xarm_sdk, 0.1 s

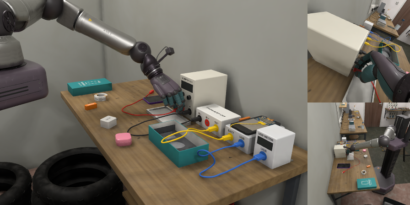R 567 -193 35, 31 -14 -94, -34 -94 3, 5, tips 12 37 123, 22 57 125, 6 57 125, -10 43 56, -22 42 51. Base. Camera -229 -730 408, 73 59 -35, 63 -78 0
arm.set_servo_cartesian([566.7, -192.9, 35.3, 178.4, -19.6, -19.3])
arm.set_gripper_position(44)
arm.move_thumb(11.7, 36.7, 123.5)
arm.move_index(22.4, 56.7, 125.1)
arm.move_middle(5.7, 56.7, 125.3)
arm.move_ring(-9.9, 42.5, 56.2)
arm.move_little(-21.8, 41.5, 51.2)
base.move(0.0, 0.0, 0.0)

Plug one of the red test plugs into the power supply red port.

arm.set_servo_cartesian([580.2, -195.4, 39.5, 178.5, -20.5, -19.1])
arm.set_gripper_position(0)
arm.move_thumb(21.7, 83.1, 92.9)
arm.move_index(18.4, 32.3, 112.3)
arm.move_middle(4.0, 31.7, 109.8)
arm.move_ring(-10.2, 41.9, 56.2)
arm.move_little(-21.4, 41.5, 51.1)
base.move(0.1, 0.0, 0.0)
